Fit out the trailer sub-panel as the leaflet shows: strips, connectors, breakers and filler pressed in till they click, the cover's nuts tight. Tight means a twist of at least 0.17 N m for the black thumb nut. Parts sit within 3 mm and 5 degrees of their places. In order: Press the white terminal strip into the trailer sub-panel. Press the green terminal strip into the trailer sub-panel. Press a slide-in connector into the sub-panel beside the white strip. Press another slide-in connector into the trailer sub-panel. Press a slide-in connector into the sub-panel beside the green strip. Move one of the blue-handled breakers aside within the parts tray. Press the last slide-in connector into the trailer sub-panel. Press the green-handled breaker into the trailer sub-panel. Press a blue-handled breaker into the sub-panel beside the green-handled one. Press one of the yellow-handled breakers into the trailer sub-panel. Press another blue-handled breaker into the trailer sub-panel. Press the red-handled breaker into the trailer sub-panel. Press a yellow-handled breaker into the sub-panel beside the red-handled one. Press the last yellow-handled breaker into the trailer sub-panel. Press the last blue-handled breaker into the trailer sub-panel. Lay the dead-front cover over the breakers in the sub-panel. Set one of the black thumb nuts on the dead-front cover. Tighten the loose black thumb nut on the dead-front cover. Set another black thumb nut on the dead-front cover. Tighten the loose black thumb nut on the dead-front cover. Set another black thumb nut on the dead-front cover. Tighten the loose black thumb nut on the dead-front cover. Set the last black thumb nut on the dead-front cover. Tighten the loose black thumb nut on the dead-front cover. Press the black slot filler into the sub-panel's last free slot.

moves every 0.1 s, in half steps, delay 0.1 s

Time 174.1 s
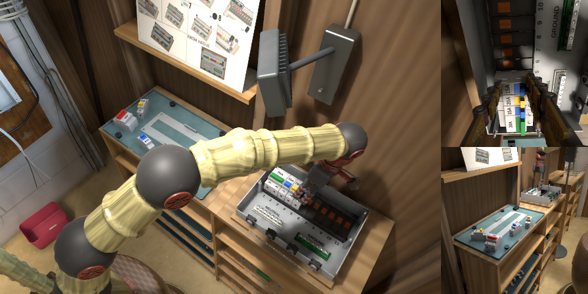C553 R562707367487599510438500421043e476614320

hold
hold
R501490498
R502474496
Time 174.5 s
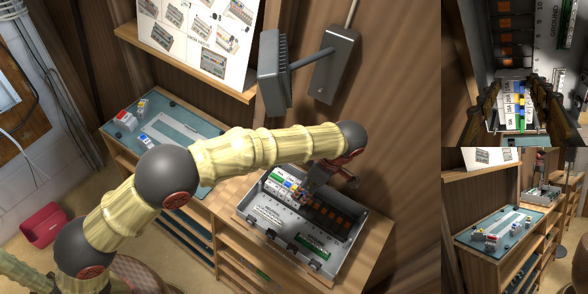C553 R562706367487599510439500421055e476614320

R488462496503504499500
R463462497508508502500
R436470501514514503500
R416482507518520505500
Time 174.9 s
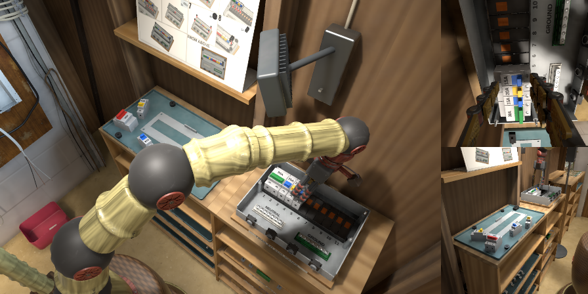C553 R557700367487598515435503424055e469608316

R401492515518524505500
R396498524515524505500
R397500531511524505500
R399502536506522505500
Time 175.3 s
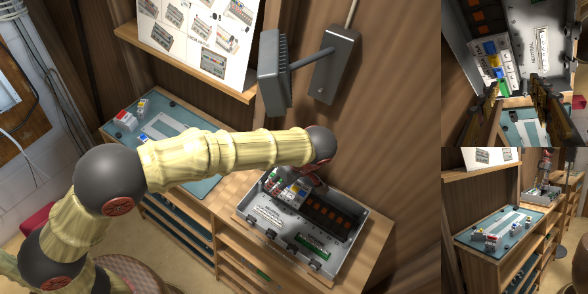C553 R537699371488595529423510437055e450601310

R401502540504522504500
R401504542502522505500
R401502544500522504500
R404500548497522505500
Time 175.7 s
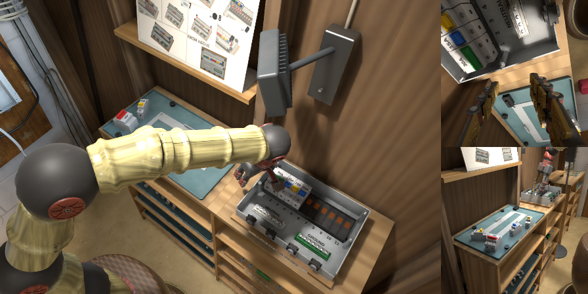C553 R518700379491594533414509450055e439597308

R406498549496520507500
R407498551496520507500
R409498552495522506500
R409494555493522505500
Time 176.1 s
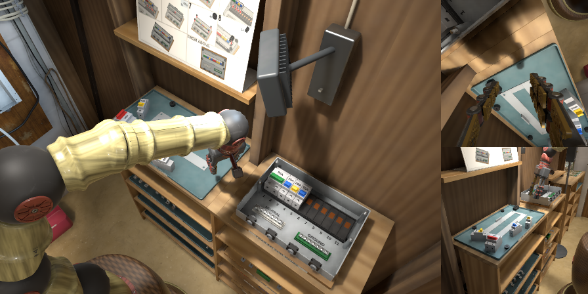C553 R495700391493595531406504467055e426595305

R411494556493520505500
R411494556493520505500
R413492557493522505500
R412490559493522505500
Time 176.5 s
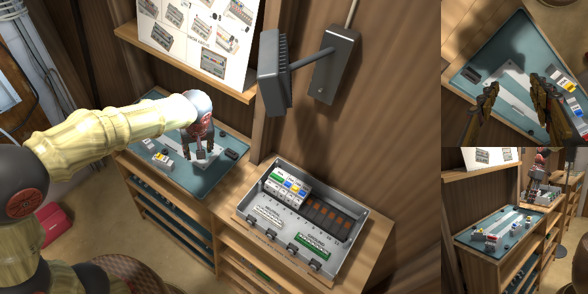C553 R478700402495596526402500481055e424595305

R414492560493522505500
R414492560493520505500
R414490560491520504500
R414490560491522504500
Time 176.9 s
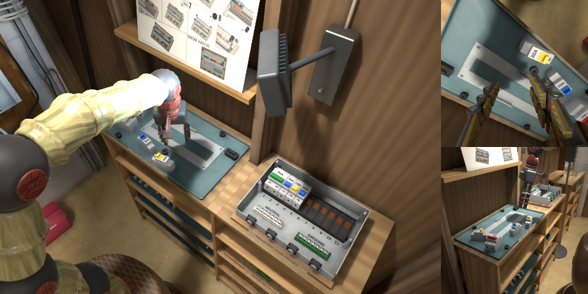C553 R457699417497598520400497499055e422595313

R416490560492522503500
R415492558492522503500
R414492560492522503500
R416492560492522503500
